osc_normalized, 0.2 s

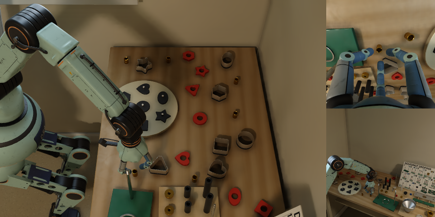R 419 -265 859, 0 -1 -100, 64 77 0, 33, tips 0 -27 146, 20 12 146, -20 12 146. Base. Camera 503 -876 1987, 1 60 -80, 100 -2 0

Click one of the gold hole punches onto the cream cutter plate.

[-0.002, -0.001, -0.004, 0.000, 0.000, 0.000, 0.81, 0.000, 0.043, -0.008, -0.007, -0.008, -0.008, 0.007, -0.008, -0.008, 0.000, 0.000, 0.000]
